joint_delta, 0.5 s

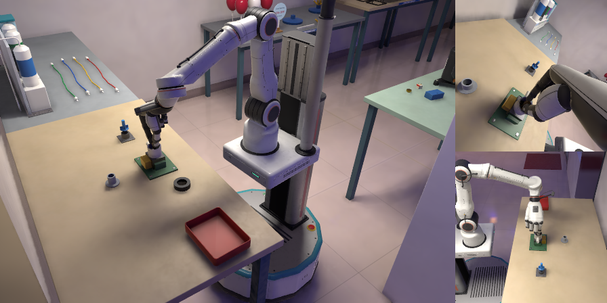R joints -4 1 111 -65 92 81, 515 -106 110, 0 0 -100, -6 -100 0, 1, tips 21 49 177, 23 79 179, 8 62 105, -14 57 94, -31 56 85. Torso joints 404. Base. Camera 1058 938 866, -54 -62 -57, -76 65 1

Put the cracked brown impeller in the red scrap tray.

R500494489497516482499t502522494i503480492m501500492r500500492l501501493 B500500500
